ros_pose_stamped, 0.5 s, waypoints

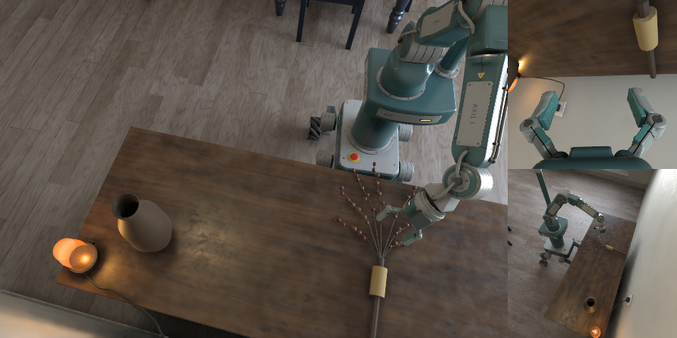R 621 -85 187, 33 -46 -82, 50 83 -26, 70. Base. Camera 902 -349 979, -44 -9 -89, -17 99 -2
pose: {position: {x: 0.6209, y: -0.0851, z: 0.1867}, orientation: {x: 0.221, y: 0.928, z: -0.196, w: 0.227}}
gripper: {position: 0.0698}
base: {forward: 0.0000, left: 0.0000, turn_left: 0.000}

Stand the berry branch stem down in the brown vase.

pose: {position: {x: 0.6833, y: -0.0522, z: 0.1361}, orientation: {x: 0.087, y: 0.969, z: -0.030, w: 0.231}}
